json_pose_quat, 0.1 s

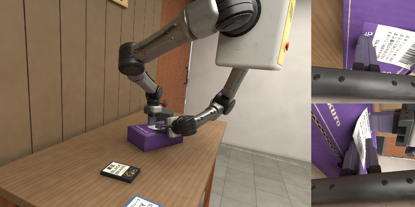R 364 -20 97, 89 -29 -34, 32 -11 94, 12. L 461 -52 93, 3 -1 -100, -95 31 -3, 0. Base. Camera -136 803 424, 55 -81 -21, -82 -57 8
{"right": {"position": [0.364, -0.020, 0.097], "rotation": [0.465, 0.663, 0.480, 0.336], "gripper": 0.012}, "left": {"position": [0.461, -0.052, 0.093], "rotation": [0.008, -0.586, 0.810, -0.011], "gripper": 0.000}, "base": [0.000, 0.000, 0.000]}

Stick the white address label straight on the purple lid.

{"right": {"position": [0.349, -0.015, 0.099], "rotation": [0.465, 0.663, 0.481, 0.336]}, "left": {"position": [0.461, -0.052, 0.091]}}
